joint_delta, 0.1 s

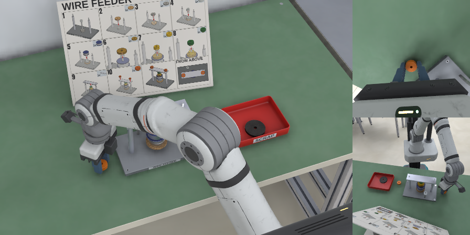R joints -13 33 90 0 58 -19, 625 128 869, 0 0 -100, 52 -85 0, 29. Torso joints 371. Camera -191 506 2099, 52 -39 -76, -59 -81 2

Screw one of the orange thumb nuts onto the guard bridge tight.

R500491493500516430471
